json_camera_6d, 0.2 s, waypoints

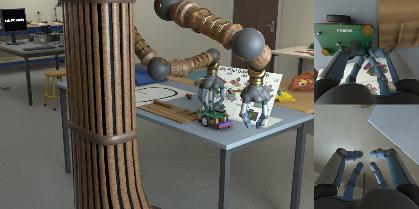R 434 84 1798, 1 96 27, 87 -14 48, 38, tips 0 -29 179, 29 0 179, 0 29 179, -29 0 179. L 299 10 2216, 1 96 27, -98 -5 20, 26, tips 0 23 179, 22 0 178, 0 -23 179, -23 0 178. Base. Camera 1467, -1 -96 -27
{"right": {"position": [0.434, 0.084, 1.798], "rotation": [-0.496, -0.232, 0.837, 0.868, -0.139, 0.476], "gripper": 0.038, "thumb": [0.000, -0.029, 0.179], "index": [0.029, 0.000, 0.179], "middle": [0.000, 0.029, 0.179], "ring": [-0.029, 0.000, 0.179]}, "left": {"position": [0.299, 0.010, 2.216], "rotation": [-0.208, 0.263, -0.942, -0.978, -0.050, 0.202], "gripper": 0.026, "thumb": [0.000, 0.023, 0.179], "index": [0.022, 0.000, 0.178], "middle": [0.000, -0.023, 0.179], "ring": [-0.023, 0.000, 0.178]}, "base": [0.000, 0.000, 0.000]}

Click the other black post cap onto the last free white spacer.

{"right": {"position": [0.434, 0.084, 1.798], "rotation": [-0.493, -0.231, 0.839, 0.870, -0.137, 0.473], "gripper": 0.038, "thumb": [0.000, -0.029, 0.178], "index": [0.029, 0.000, 0.179], "middle": [0.000, 0.028, 0.179], "ring": [-0.029, 0.000, 0.179]}, "left": {"position": [0.298, -0.005, 2.212], "rotation": [-0.203, 0.264, -0.943, -0.979, -0.049, 0.197], "gripper": 0.025, "thumb": [0.000, 0.023, 0.178], "index": [0.022, 0.000, 0.178], "middle": [0.000, -0.023, 0.179], "ring": [-0.022, 0.000, 0.178]}, "base": [0.000, 0.000, 0.000]}
